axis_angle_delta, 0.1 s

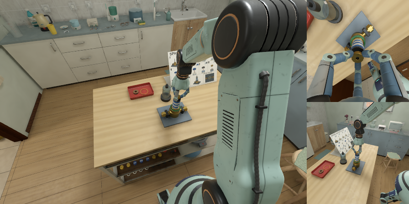R 478 -97 994, 0 0 -100, -96 -28 0, 24, tips 0 -20 146, 17 10 146, -17 10 146. Base. Camera 42 188 1553, 60 -19 -77, -30 -96 0

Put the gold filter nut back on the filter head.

position: 0.0 0.0 -0.1; rotation: 0.00 0.00 1.00 2.0; gripper: 2.8; thumb: 0.0 -0.3 0.0; index: 0.3 0.1 0.0; middle: -0.2 0.1 0.0
base: 0.0 0.0 0.0
